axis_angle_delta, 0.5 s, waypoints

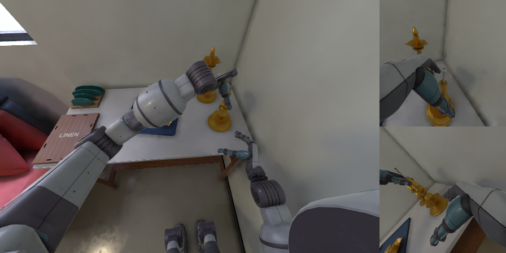R 438 -248 90, 74 57 -35, 58 -81 -8, 119, tips 21 -14 152, 30 130 154, 6 130 155. L 629 -258 220, -10 -55 -83, -98 18 0, 82, tips 22 12 153, 22 -127 153, 9 -54 91. Camera 177 -10 650, 56 -8 -82, -13 -99 0

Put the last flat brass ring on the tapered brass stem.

right position: 0.0 0.0 0.0; thumb: 0.0 0.0 0.0; index: 0.0 0.0 0.0; middle: 0.0 0.0 0.0
left position: 0.1 0.7 1.3; rotation: 0.24 0.05 0.97 0.6; gripper: 7.6; thumb: 0.0 -0.3 0.1; index: 0.0 0.9 0.1; middle: 0.0 0.0 0.2
